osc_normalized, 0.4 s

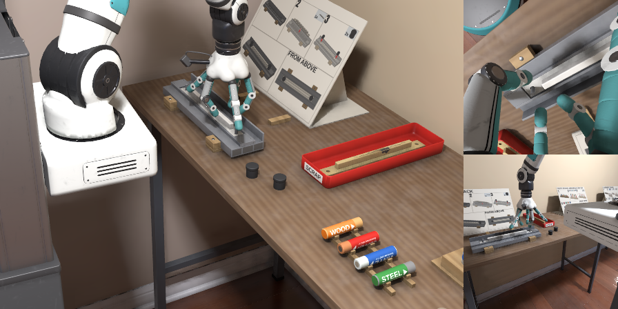R 455 245 955, 0 0 -100, 99 15 0, 46, tips 0 -31 146, 111 -36 131, 18 25 147, -18 25 146, -112 -36 130. Camera -212 -1262 1812, 35 78 -51, 92 -40 2

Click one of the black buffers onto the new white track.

[-0.015, -0.561, 0.002, 0.000, 0.000, 0.049, 0.41, 0.000, 0.000, 0.000, 0.000, 0.000, 0.000, 0.000, 0.000, 0.000, 0.000, 0.000, 0.000, 0.000, 0.000, 0.000]
